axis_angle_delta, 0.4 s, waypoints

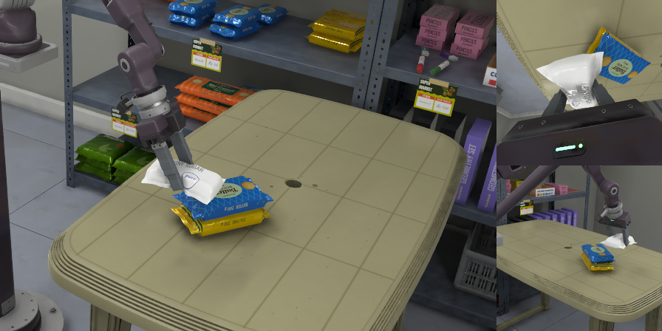R 686 -165 165, 46 4 -89, -11 99 -1, 55. Camera 1298 -1296 900, -34 81 -48, 90 43 10

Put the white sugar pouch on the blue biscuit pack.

position: 1.5 5.6 1.3; rotation: 0.03 -0.01 1.00 18.1; gripper: 5.0
